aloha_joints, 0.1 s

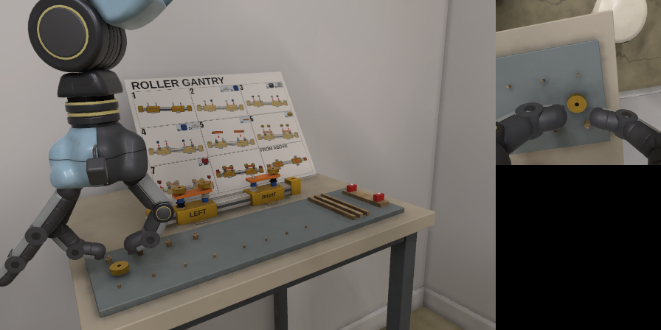R joints 24 65 26 70 -30 52 -19, 881 -138 43, 0 0 -100, 89 45 0, 23, tips 0 -24 158, 30 123 159, 0 22 160, -30 122 159. Torso joints 620. Camera 618 261 272, 18 -95 -26, -98 -17 -5
[0.411, 1.132, 0.452, 1.223, -0.529, 0.901, -0.331, 0.15, 0.000, -0.024, 0.158, 0.030, 0.123, 0.159, 0.000, 0.022, 0.160, -0.030, 0.122, 0.159, 0.620]

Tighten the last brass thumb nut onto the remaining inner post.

[0.410, 1.140, 0.450, 1.220, -0.530, 0.896, -0.331, 0.15, 0.000, -0.025, 0.158, 0.030, 0.126, 0.156, 0.000, 0.022, 0.160, -0.030, 0.125, 0.157, 0.620]
